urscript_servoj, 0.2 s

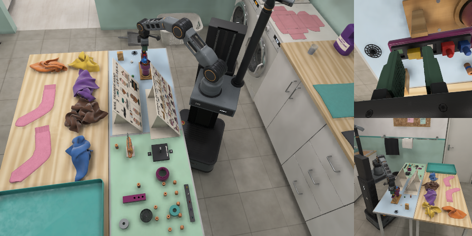R joints 111 53 66 0 61 -47, -151 -546 164, 0 -1 -100, 90 43 -1, 26. Torso joints 558. Base. Camera 1160 18 1347, -55 -11 -83, -29 95 7
servoj([1.9396, 0.9232, 1.1477, -0.0012, 1.0623, -0.8176])
rq_move(185)
set_torso([0.558])
set_base([0.000, 0.000, 0.0000])

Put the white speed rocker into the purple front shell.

servoj([1.9399, 0.8917, 1.1398, -0.0011, 1.1030, -0.8179])
rq_move(174)
set_base([0.000, 0.000, -0.0003])
